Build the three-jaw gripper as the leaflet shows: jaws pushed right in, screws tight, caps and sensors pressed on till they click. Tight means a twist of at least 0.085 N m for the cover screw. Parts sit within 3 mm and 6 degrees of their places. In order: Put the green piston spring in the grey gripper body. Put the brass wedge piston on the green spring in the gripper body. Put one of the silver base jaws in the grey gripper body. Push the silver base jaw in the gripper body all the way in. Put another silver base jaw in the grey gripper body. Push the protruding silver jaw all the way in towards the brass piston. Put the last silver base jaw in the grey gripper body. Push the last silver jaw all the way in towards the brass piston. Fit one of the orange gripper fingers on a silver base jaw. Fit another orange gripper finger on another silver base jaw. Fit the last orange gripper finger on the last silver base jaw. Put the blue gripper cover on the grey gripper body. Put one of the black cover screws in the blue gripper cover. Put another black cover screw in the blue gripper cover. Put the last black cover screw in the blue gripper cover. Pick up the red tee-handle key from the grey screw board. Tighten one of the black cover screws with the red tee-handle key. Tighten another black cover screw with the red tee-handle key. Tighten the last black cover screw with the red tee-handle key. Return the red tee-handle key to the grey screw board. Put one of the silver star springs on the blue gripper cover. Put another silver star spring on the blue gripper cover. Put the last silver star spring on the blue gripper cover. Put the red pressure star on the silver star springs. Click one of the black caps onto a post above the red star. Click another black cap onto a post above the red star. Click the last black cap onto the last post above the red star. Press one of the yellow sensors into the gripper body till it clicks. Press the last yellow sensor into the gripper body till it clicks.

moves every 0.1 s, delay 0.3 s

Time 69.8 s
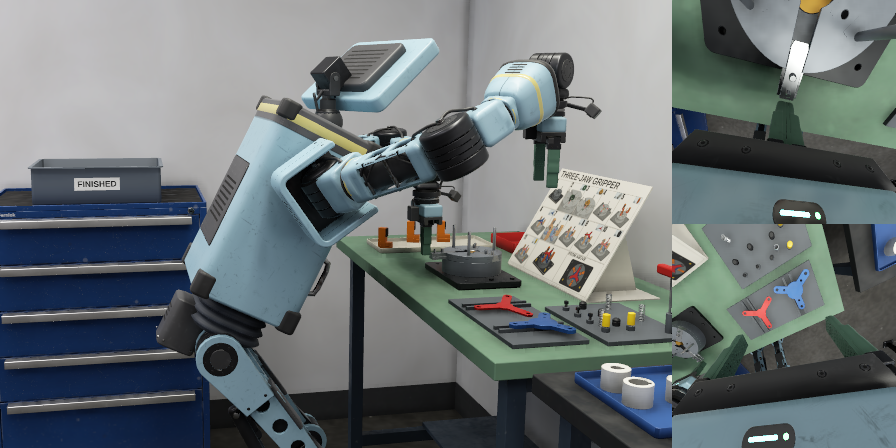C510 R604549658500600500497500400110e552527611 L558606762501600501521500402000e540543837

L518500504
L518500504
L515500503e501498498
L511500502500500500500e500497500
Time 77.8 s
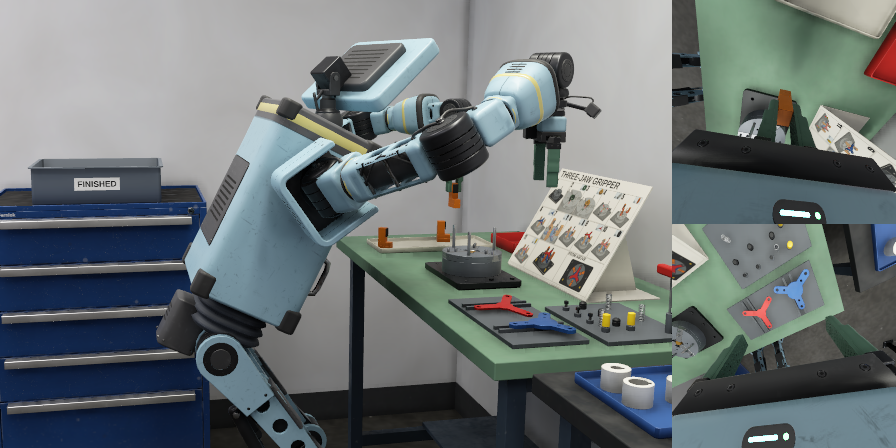C510 R604549658500600500497500400110e552527611 L584573813500600501598500521017e518530857

L514513456500522500500e524505471
L509524473500514499500e515511484
L504533488500506499500e508517496
L502529497e503513501
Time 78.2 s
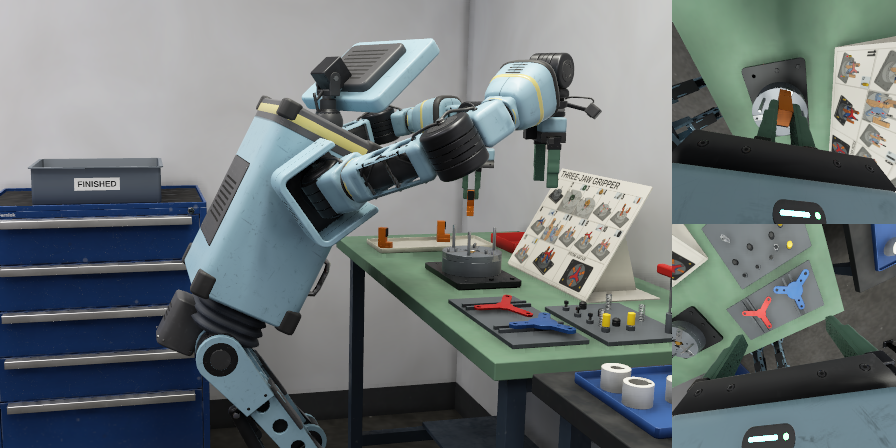C510 R604549658500600500497500400110e552527611 L591575789500600500598501478017e533530842

L500519500499500500500
L500510501
L500504501
hold
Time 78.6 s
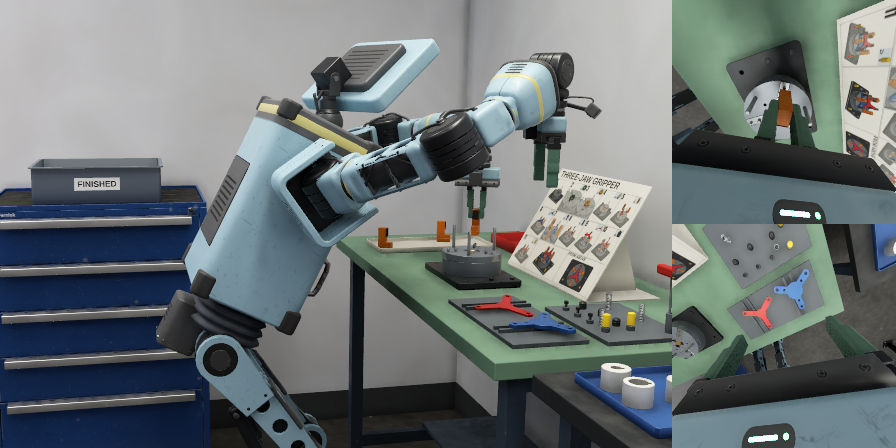C510 R604549658500600500497500400110e552527611 L593588783500600500595500469017e538536838

hold
hold
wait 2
L500505500
L501509501499500501500
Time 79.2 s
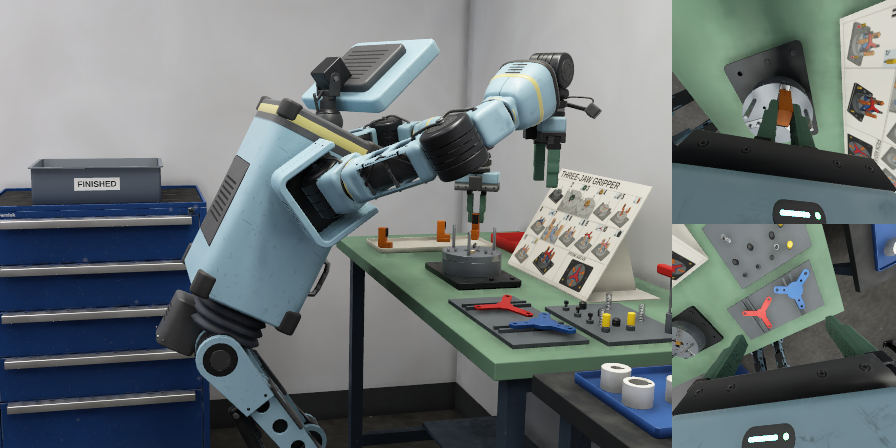C510 R604549658500600500497500400110e552527611 L593589784500600500595500469017e538536838

L500510501
L500508500
L500508500
L500507500
L500504500
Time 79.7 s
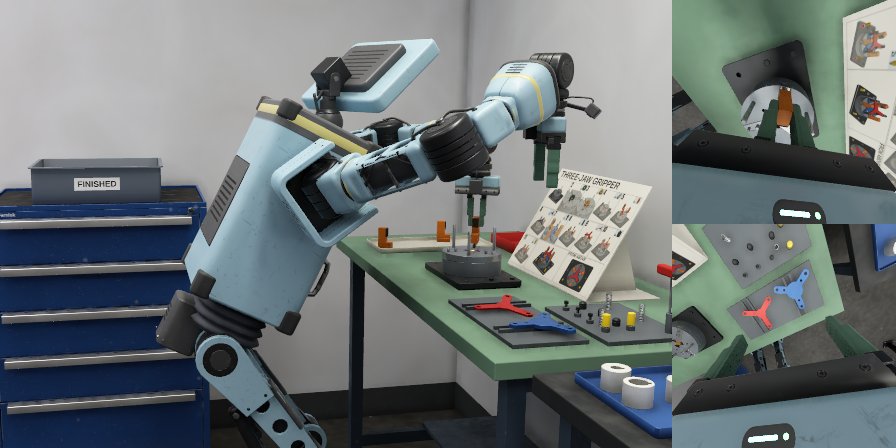C510 R604549658500600500497500400110e552527611 L593592784499600499595500469017e538538838

hold
hold
L500501500500500500513
hold
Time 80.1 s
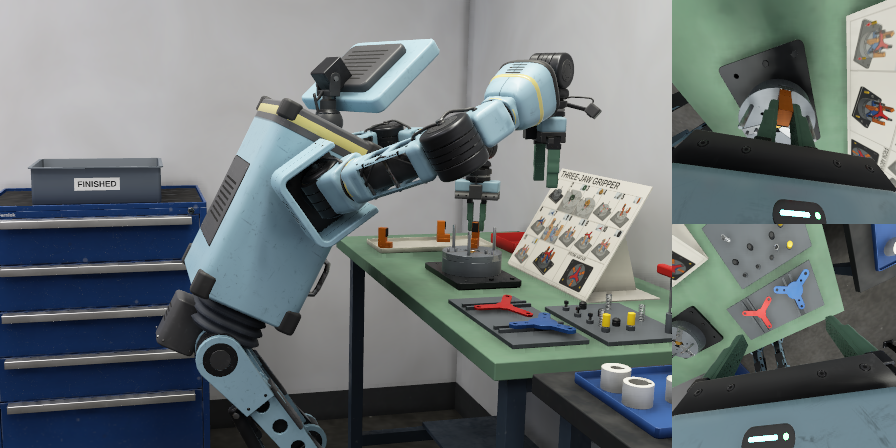C510 R604549658500600500497500400110e552527611 L593595784499600499595500470017e538540839

hold
hold
hold
hold
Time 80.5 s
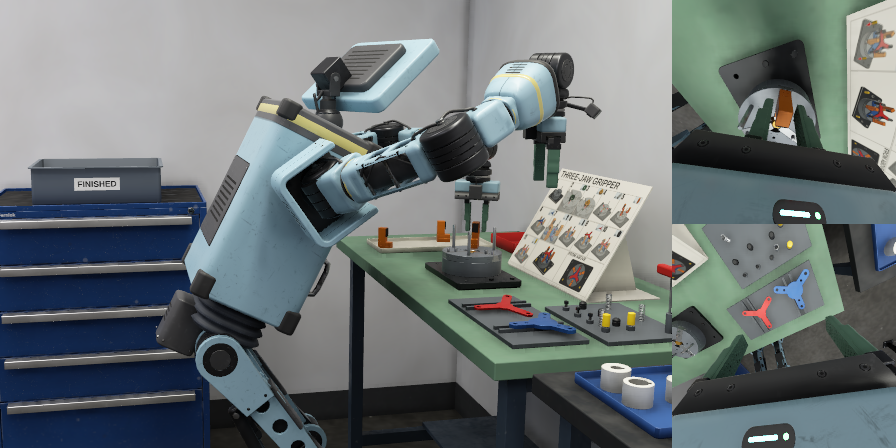C510 R604549658500600500497500400110e552527611 L593595784499600499595500469030e538540839

L500493500
L500482500
L500474505500498500500
L499473513500493500500e493484506
L497479527500486500504
L496488543500478500500
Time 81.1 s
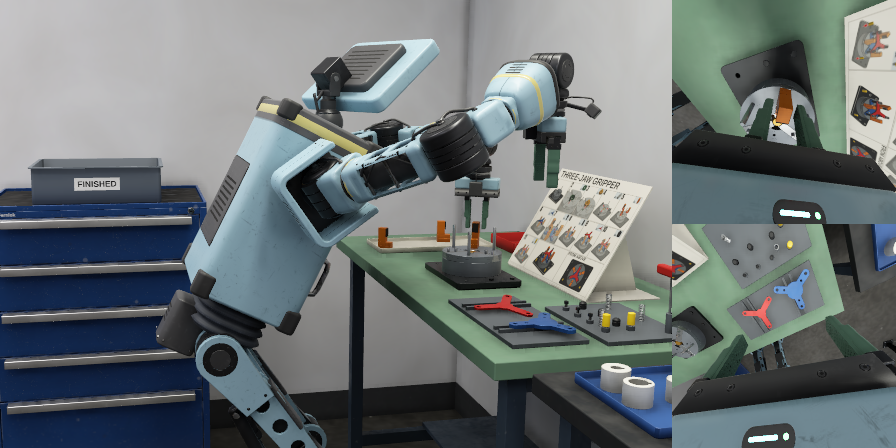C510 R604549658500600500497500400110e552527611 L593590784500600499595500470030e538537839

L495497555500472501500
L495498560501469500500e474500528
L494499561501468500500e473499526
L494499561500468500500e475501523
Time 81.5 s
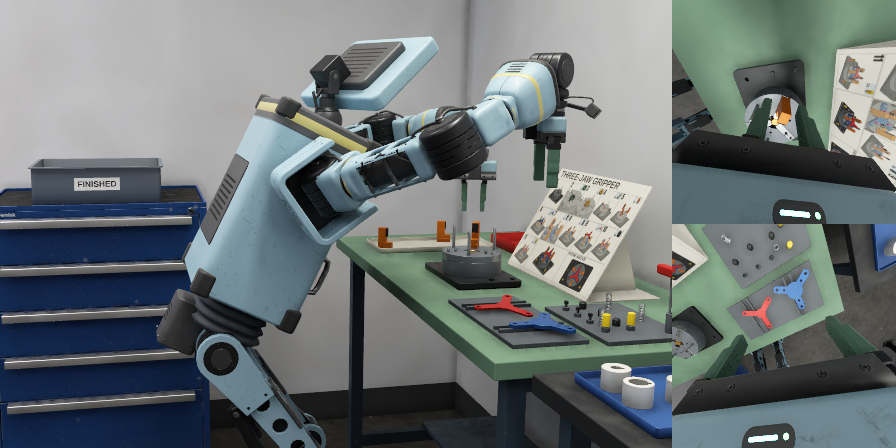C510 R604549658500600500497500400110e551527611 L592583795500600499599500490034e533534844

L494500562500469500500e477502520
L495500562501469500500e478502517
L495501562501468501500e480504514
L494501562501468501500e484503511
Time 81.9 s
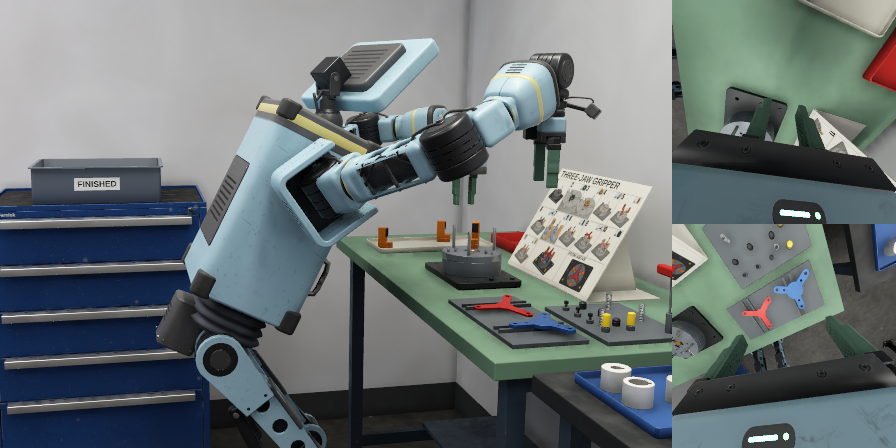C510 R604549658500600500497500400110e551527611 L590582825500600499591500542034e518535858

L494500561501469500500e486502509
L495499561501468500500e489502506
L495500560500469500500e494501503
L495501559501470500500
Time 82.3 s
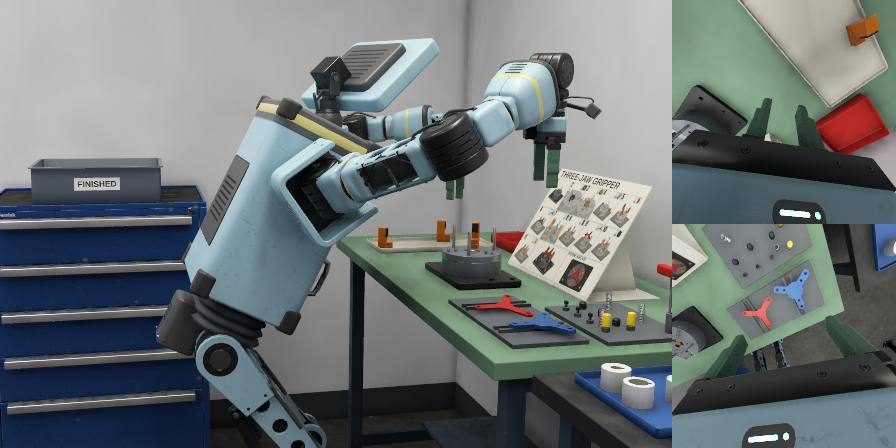C510 R604549658500600500497500400110e552527611 L588582849499600500566501575034e513536863

L495507553501473500500
L496515542501478500500
L498526527501486500500
L500535512501493500500
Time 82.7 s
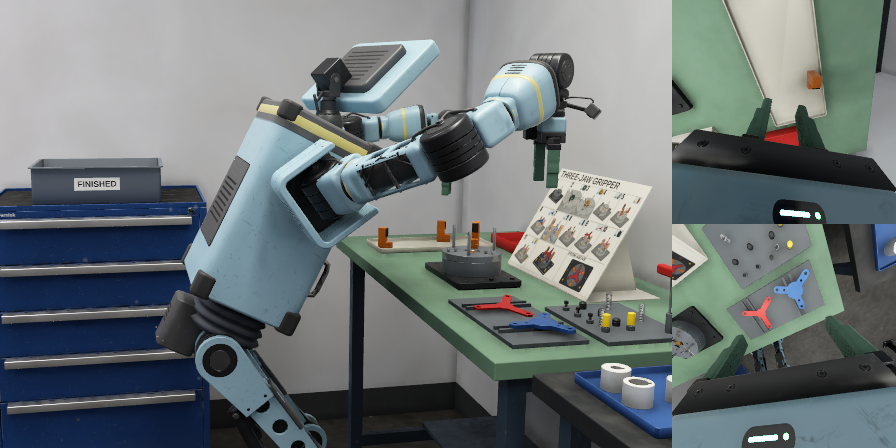C510 R604549658500600500497500400110e552528611 L586582878500600500519500598034e511537864

L501534504
L501523501
L500513500
L500507499
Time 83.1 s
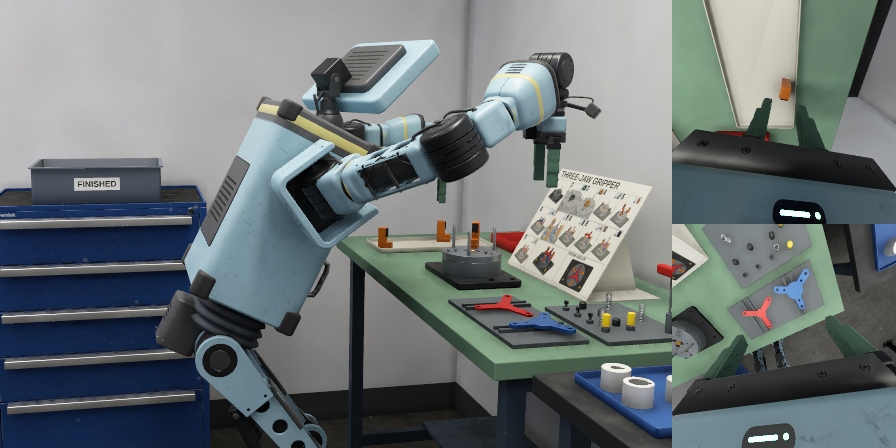C510 R604549658500600500497500400110e552527611 L585593888499600500500500600034e511542865

hold
hold
L500500500
hold
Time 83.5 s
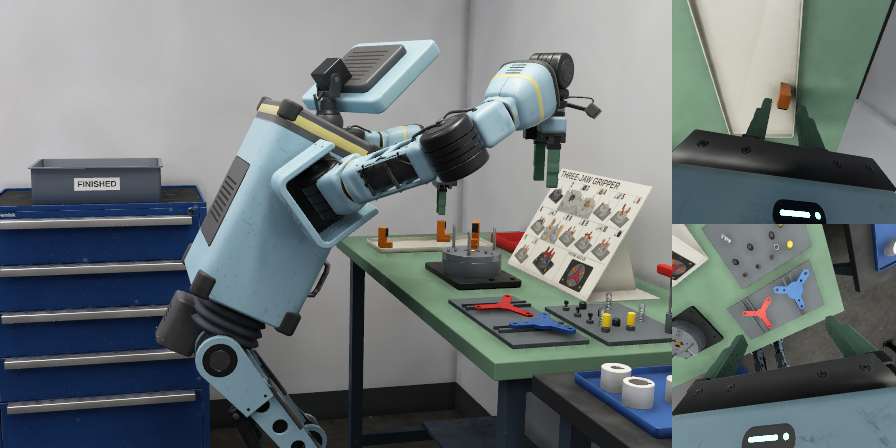C510 R604549658500600500497500400110e552527611 L585600888499600500500500600034e511545865

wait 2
L500507501500496500500
L500515501500493500500e501504500
L500520501500494500500e501505500
L501520501500497500500e500506499
L500519500
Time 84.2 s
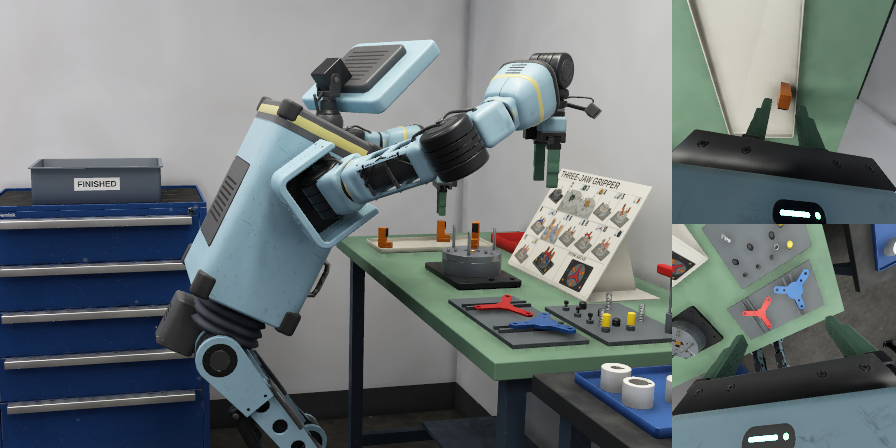C510 R604549658500600500497500400110e552527611 L585601888500600500498500600034e511546865

L500514500
L500507500
L500502500
hold
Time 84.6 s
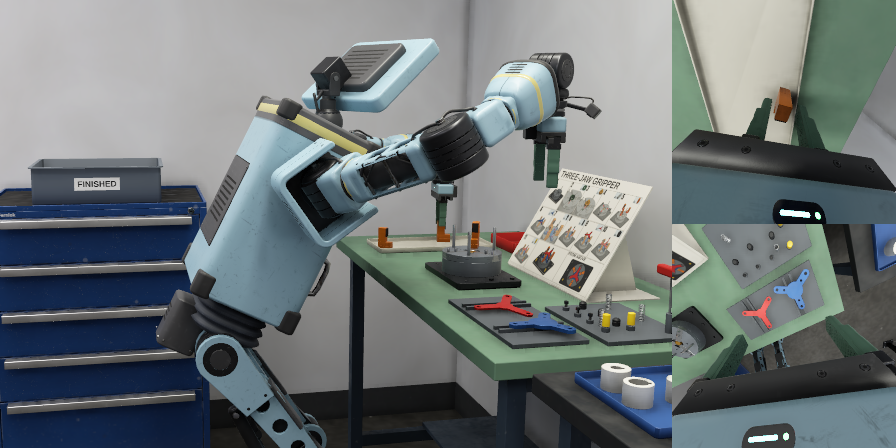C510 R604549658500600500497500400110e552527611 L585609889499600500492500600034e512548865

L500500500500499500475
hold
hold
hold
hold
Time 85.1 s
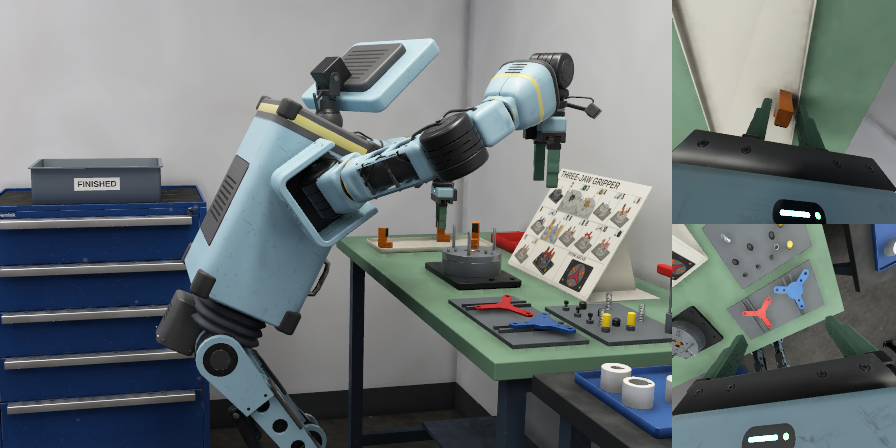C510 R604549658500600500497500400110e552527611 L585611889499600500492500600033e512549865

hold
L500487500
L500472500
L500455499
L500443499
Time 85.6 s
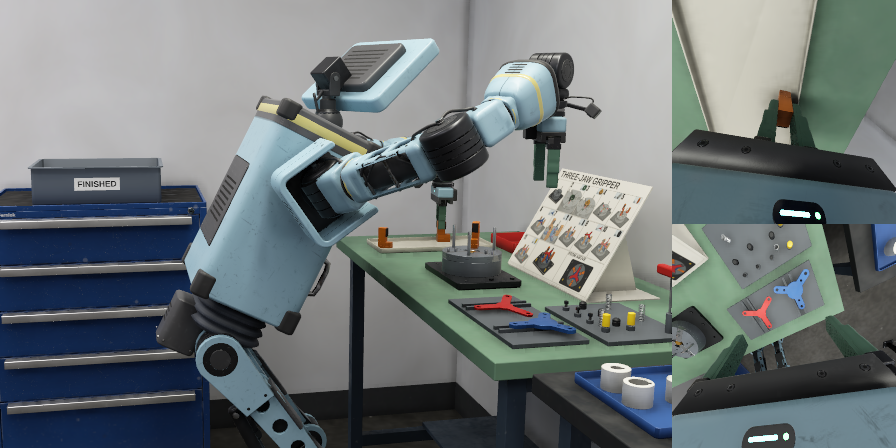C510 R604549658500600500497500400110e552527611 L585611889499600500492500600017e512549865

L500438497e503472494
L499442491e502472493
L498457475500500500500e494480499
L496475459500499500500e488490505
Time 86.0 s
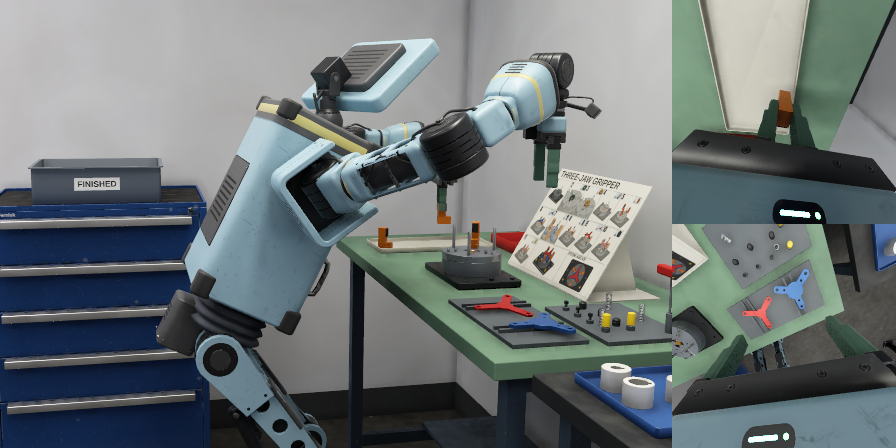C510 R604549658500600500497500400110e551527611 L585590888500600500492500600017e512539864

L496486446500498500500e487494506
L495496438499498500500e490495504
L494501435499498500500
L494501435499498500500
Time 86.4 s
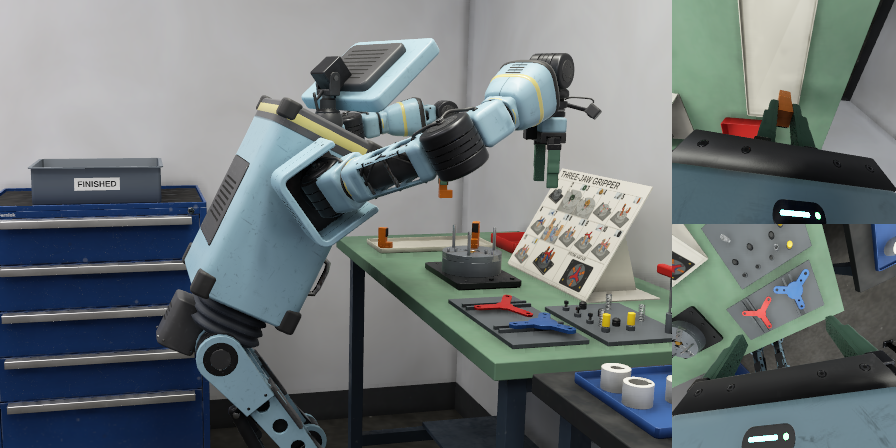C510 R604548658500600500497500400110e551527611 L584574876500600501491499600017e508533865

L495498434499498500500
L495500434500498500500e509493493
L495501434500498500500e513491490
L494500434499498500500e517491487
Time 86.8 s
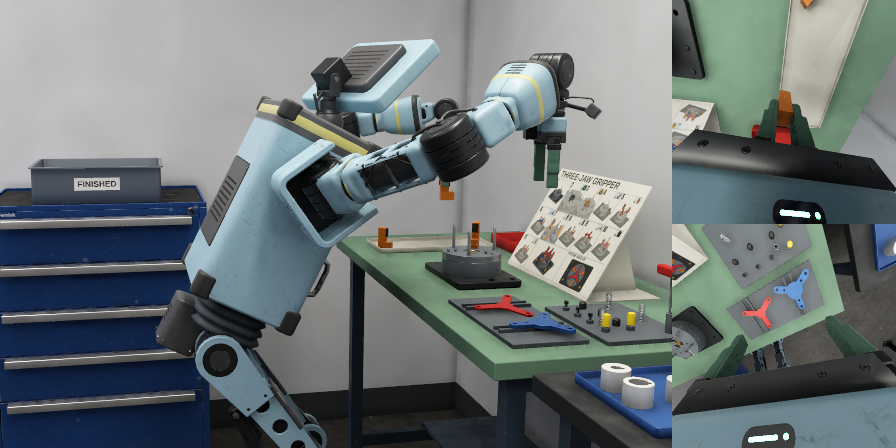C510 R604549658500600500497500400110e552527611 L581573851500600501488499599017e507532865

L494501434499498500500e520491484
L495500434499498500500e523490480
L495500435499498500500e526490476
L494500434499498500500e527489472
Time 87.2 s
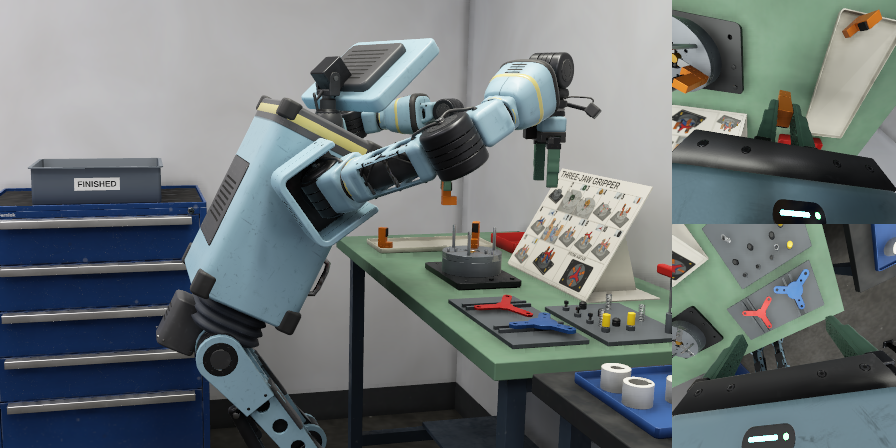C510 R604549658500600500497500400110e552527611 L579573823500600501485499599017e512529861

L494500435500498500500e528489468
L495501436500498500500e528490465
L495506440499498500500e525493466
L495513449e522498469
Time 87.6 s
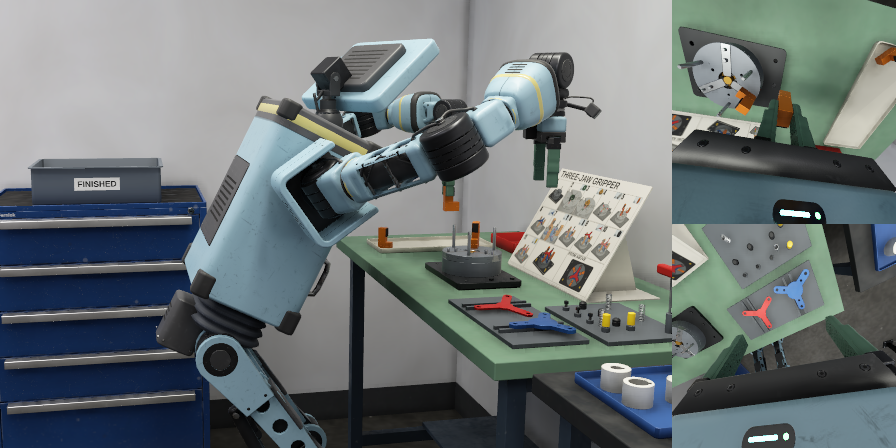C510 R604549658500600500497500400110e552527611 L576574791500600501481499598017e526523847

L497525468e517506479
L499533485
L500530496500499500500
L500519500
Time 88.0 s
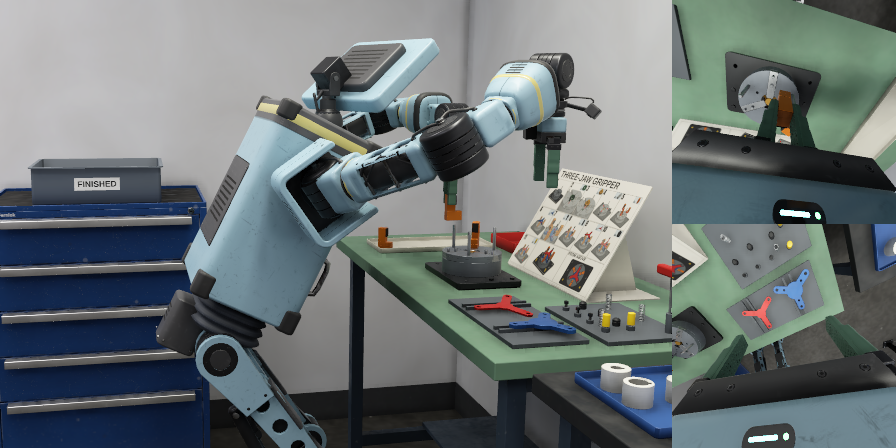C510 R604549658500600500497500400110e552527611 L573577768500600501479499598017e536522834

L500510500
L500505500
hold
hold
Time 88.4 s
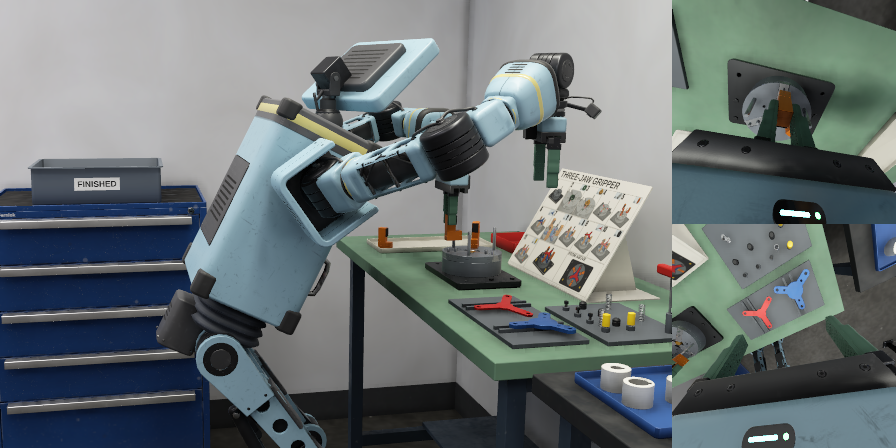C510 R604549658500600500497500400110e552527611 L573588766500600501478499598017e538526833

hold
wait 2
L499504500499500499500
L499509500
L499511500
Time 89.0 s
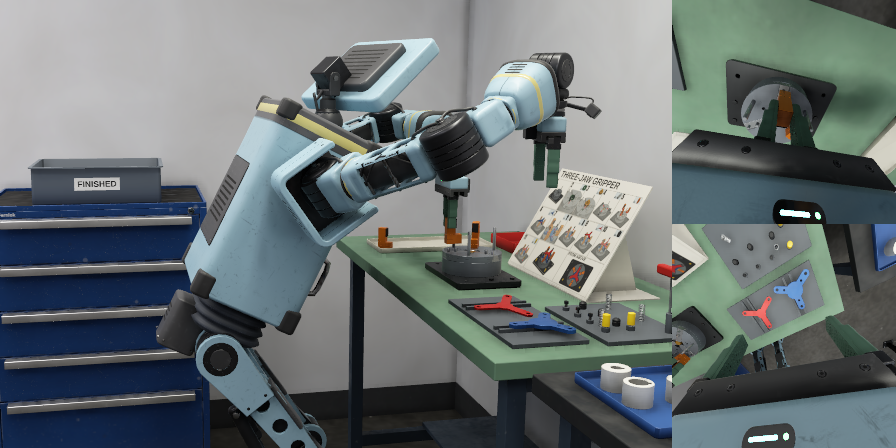C510 R604549658500600500497500400110e552527611 L573589765500600501478499598017e538527833

L500509500
L500508500
L500507500
hold
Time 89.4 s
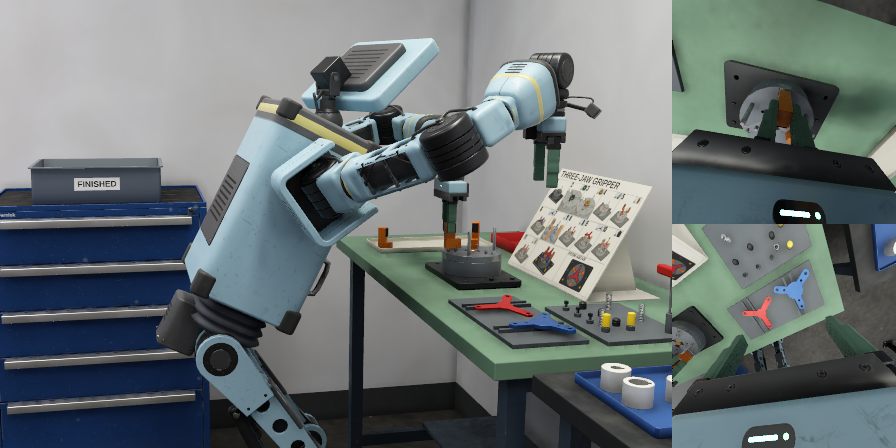C510 R604549658500600500497500400110e552527611 L573593765500600500478500598017e538529834

hold
L500501500500501500513
hold
hold
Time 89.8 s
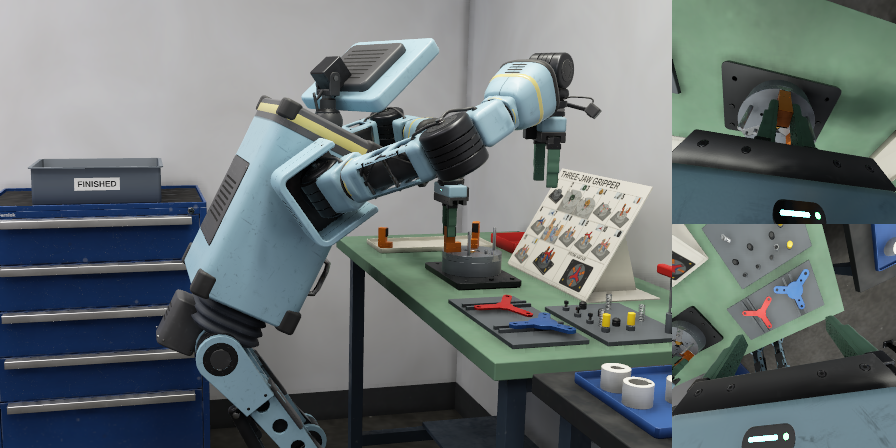C510 R604549658500600500497500400110e552527611 L573595765500600500478500598017e538530834

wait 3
L500498500
L500488500
L499477501500499500500
L496473509500497500500e489484508
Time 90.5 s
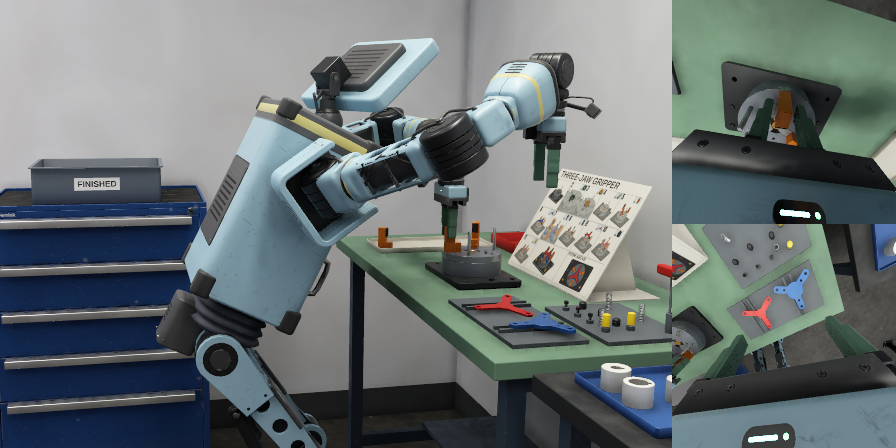C510 R604549658500600500497500400110e552527611 L573595765500600500479500598030e538530834

L492474521500494500512
L486483538500489501500
L480493551500486501500
L478499557500484500500e459504544
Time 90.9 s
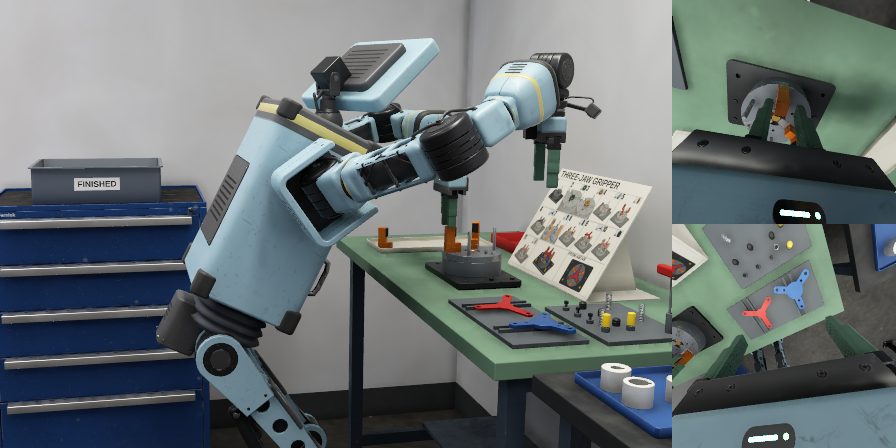C510 R604549658500600500497500400110e551527611 L572586768501600500476500597032e534524838

L477499558500483500500e454503541
L477500558500483501500
L477500558500484501500
L477501559501484500500
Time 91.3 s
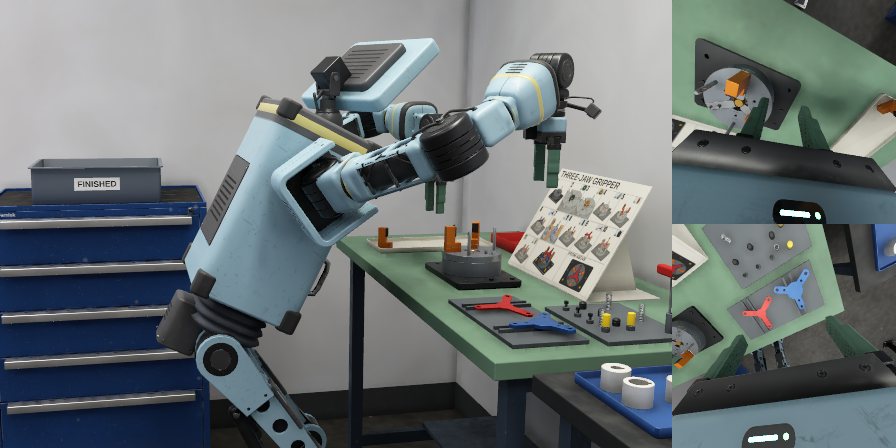C510 R604549658500600500497500400110e552527611 L565582787500600500459501591042e522525852

L477500559501483500500
L477500558501483501500e448516521
L477500558501483501500e449516516
L478500558500484501500
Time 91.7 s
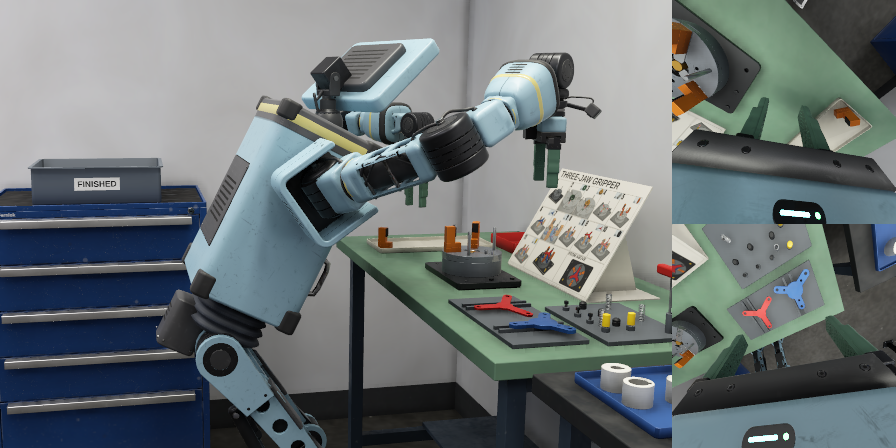C510 R604549658500600500497500400110e552527611 L554582815501600499435501576042e495533870

L478502557500484501500
L481509551501486500500
L485518541501489500500
L491529524501493501500
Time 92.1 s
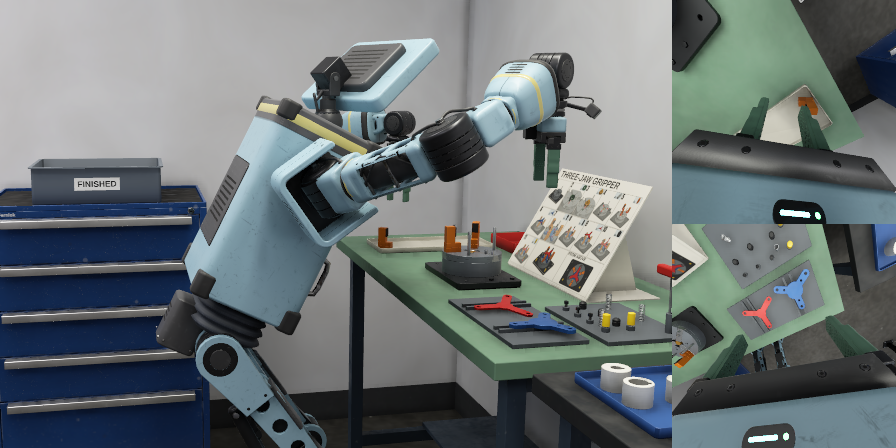C510 R604549658500600500497500400110e552527611 L545582837500600499420500560042e478539875

L496535510
L500529503501499500500
L501518500
L500510499
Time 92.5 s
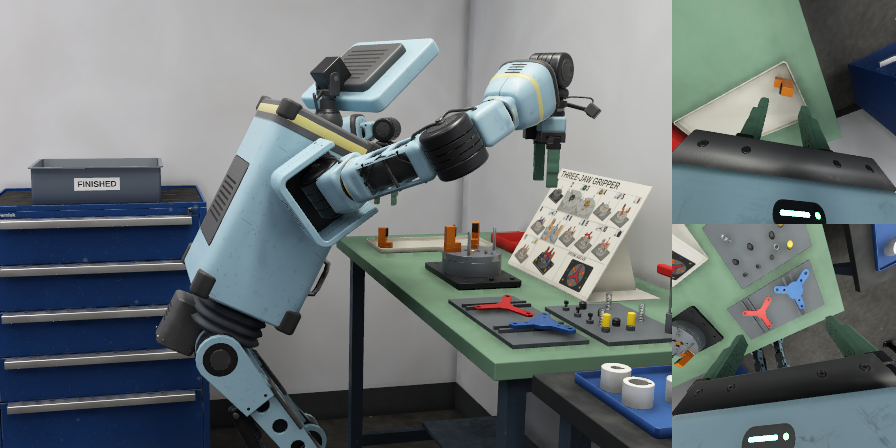C510 R604549658500600500497500400110e552527611 L538592855499600499411500546042e465548876

L500505500
hold
hold
hold
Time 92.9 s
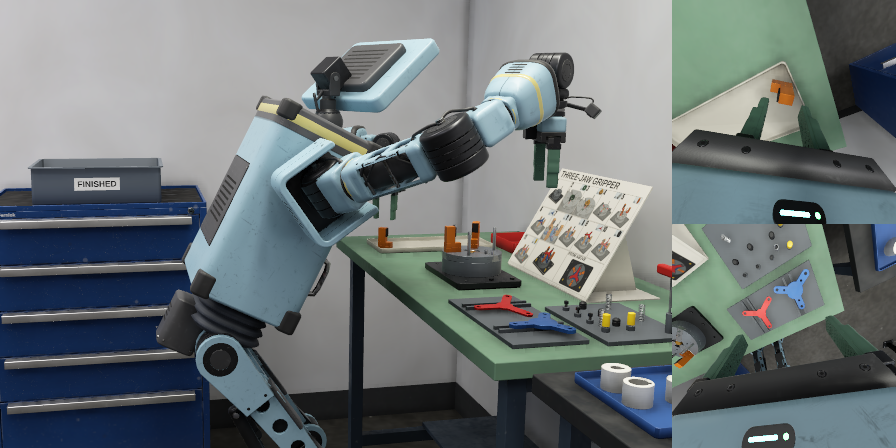C510 R604549658500600500497500400110e552527611 L538599855500600500411499545042e464549876

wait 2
L499508499500499500500
L498516499500498500500
L498520500500498500500
L499520500
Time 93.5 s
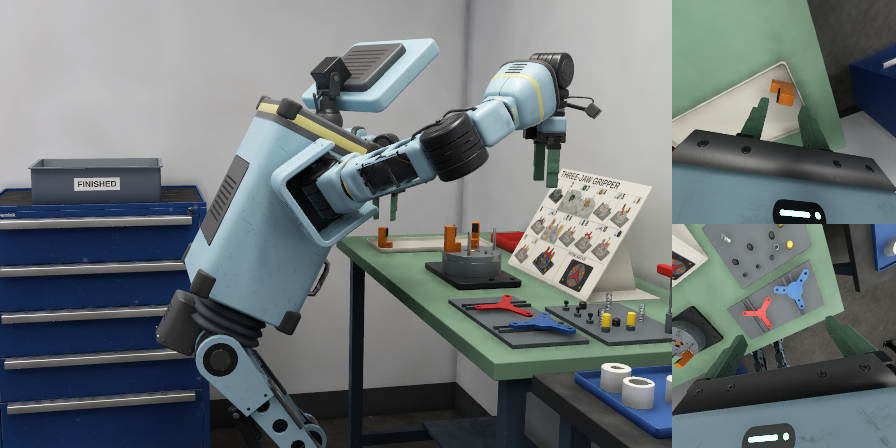C510 R604549658500600500497500400110e552527611 L538601855500600500410500545042e464549876

L500517500
L500513500
L500507500
hold
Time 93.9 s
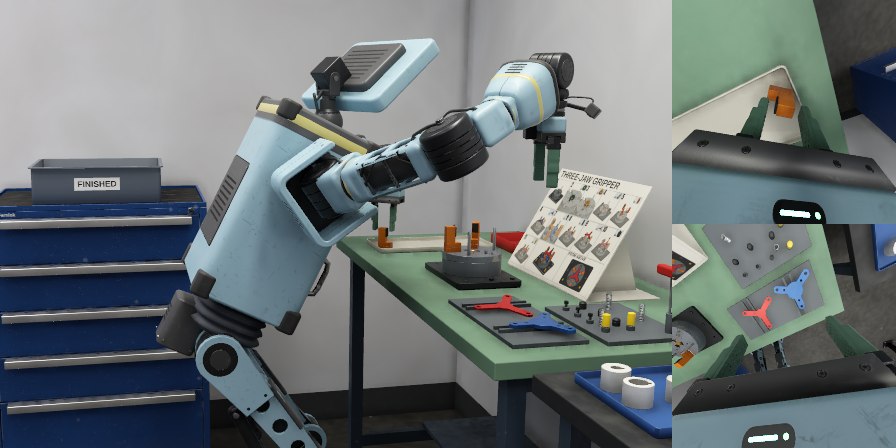C510 R604549658500600500497500400110e552527611 L538608855500600500410500543042e464551876

L500500500
L500500500500500500474
hold
hold
hold
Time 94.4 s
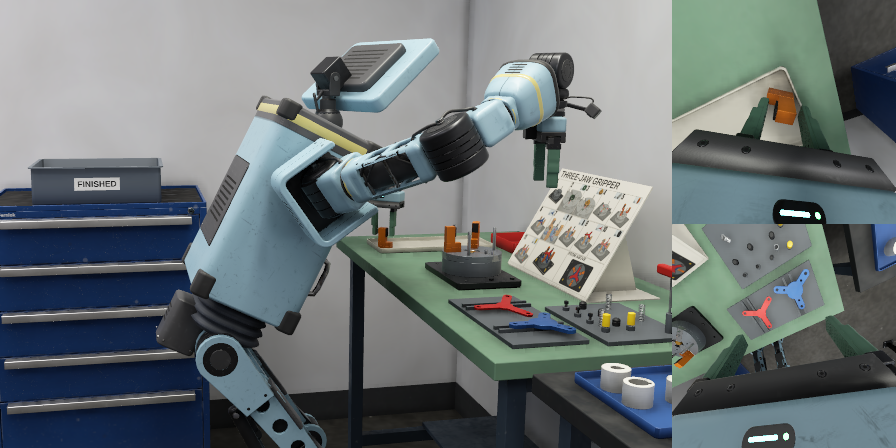C510 R604549658500600500497500400110e552527611 L538611855500600500410500543042e464551876

hold
hold
L500488500
L500474500
L500458499
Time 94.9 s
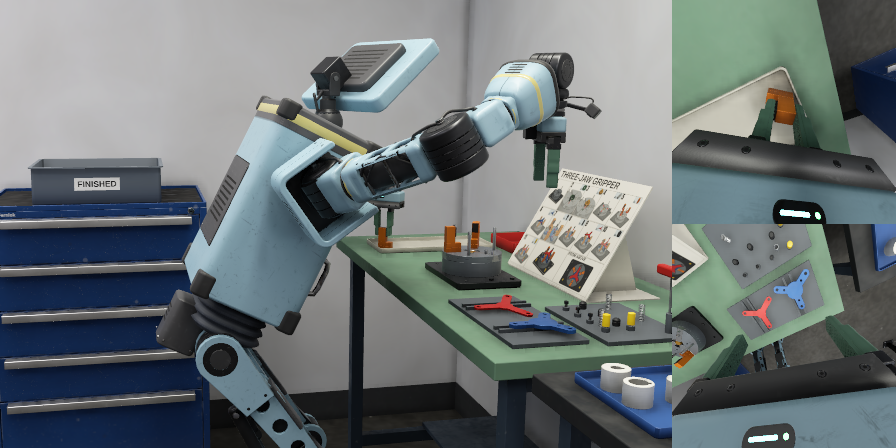C510 R604549658500600500497500400110e552527611 L538611855500600500410500543025e464551876

L500446499
Re500501500 L501441499500501500500e506485500
L502444497500503500500e510482499
L507453489500511500500
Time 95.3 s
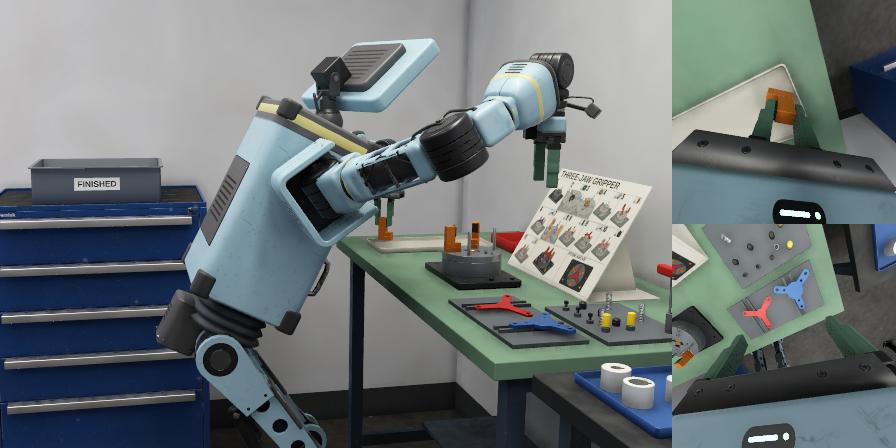C510 R604549658500600500497500400110e552527611 L538597855500600500410500543025e464549876

L513466479500522501500
L522481467500534500500
L528492458500544500500
L531498452500551500500e545478489
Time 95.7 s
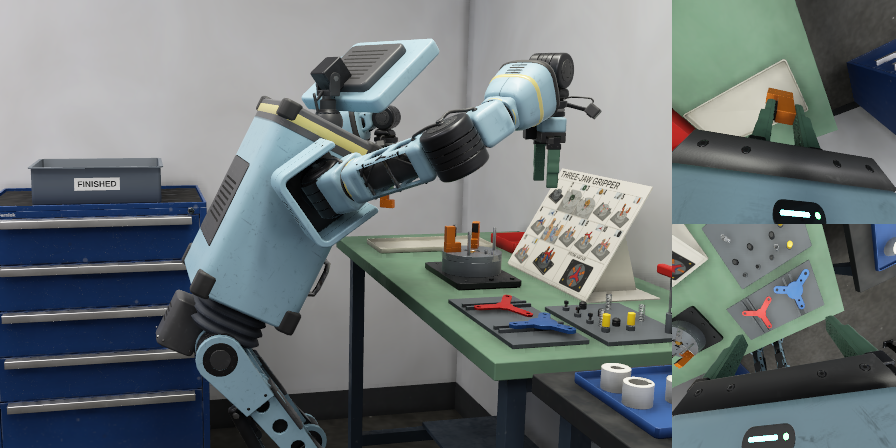C510 R604549658500600500497500400110e552527611 L540575852500600500416500554025e471541876

L532499450499553500500e546479486
L532500449499553500500e548482482
L533500448499553500500e549486479
L533500449500554500500e550490475
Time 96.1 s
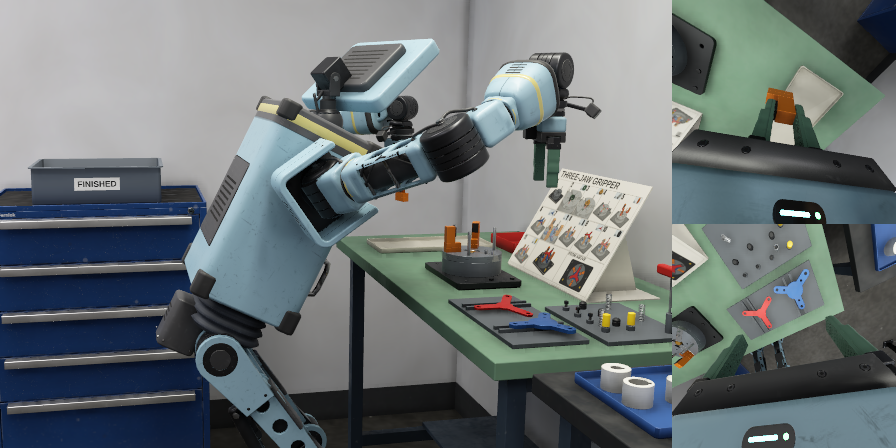C510 R604549658500600500497500400110e552527611 L552572833500600500468499595025e490532871

L533499449500554499500e549494472
L532500449499553499500e547495468
L532500449499554500500e545498465
L532500449500554500500e544501461
